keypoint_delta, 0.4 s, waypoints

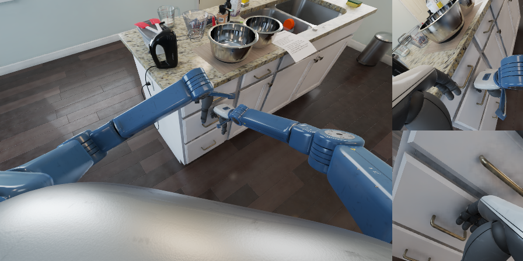R 139 913 720, -3 99 10, -40 -10 91, 110, tips 21 0 177, 30 133 178, 6 130 179, -18 133 173, -39 135 152. L 40 626 577, 0 100 0, -11 0 -99, 98, tips 21 -7 177, 34 -126 178, 9 -126 178, -14 -57 94, -30 -56 84. Camera 1076, 0 81 59, 100 0 0

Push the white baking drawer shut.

R498500500503499493500502502t500500500m499504499r500500500 L499500501500501496501501505t500500500i500500500m500500500r500500500l501500499
